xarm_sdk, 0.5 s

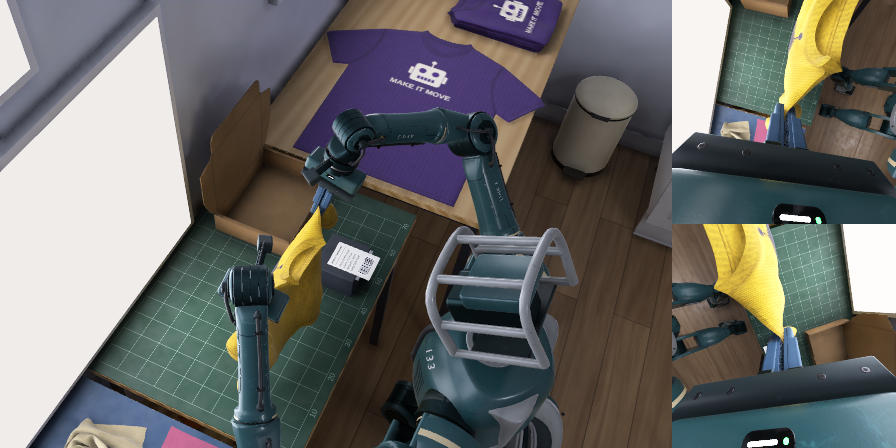R 443 -96 448, 18 22 -96, 98 -4 18, 3. L 440 156 452, 19 -36 -91, -98 -8 -18, 3. Base. Camera 67 729 1579, 23 -56 -79, -89 -45 6
right.set_servo_cartesian([442.7, -96.2, 447.8, 169.5, -12.8, 90.0])
right.set_gripper_position(20)
left.set_servo_cartesian([439.5, 156.2, 451.8, -169.1, -21.4, -89.1])
left.set_gripper_position(23)
base.move(0.0, 0.0, 0.0)

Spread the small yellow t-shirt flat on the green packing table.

right.set_servo_cartesian([391.7, -102.7, 448.5, 176.9, -12.7, 91.0])
right.set_gripper_position(0)
left.set_servo_cartesian([387.8, 157.5, 451.9, -176.3, -21.2, -88.1])
left.set_gripper_position(45)
base.move(0.0, -0.2, 0.0)
